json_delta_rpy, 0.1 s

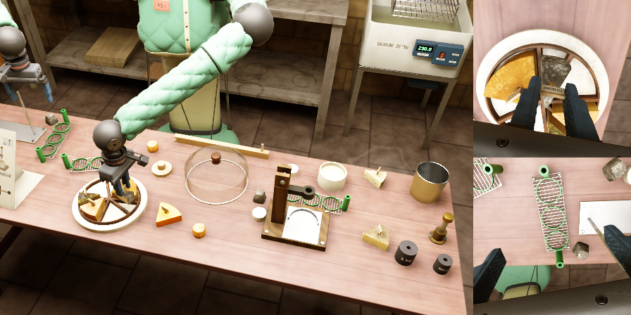R 608 -415 224, 0 0 -100, 0 -100 0, 110. L 886 -60 109, 0 0 -100, 93 -36 0, 26. Base. Camera 1754 325 1093, -72 -4 -69, -6 100 1

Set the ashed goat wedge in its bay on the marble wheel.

{"left": {"position": {"x": -0.2, "y": 0.1, "z": -0.4}, "grip": 0.22}}
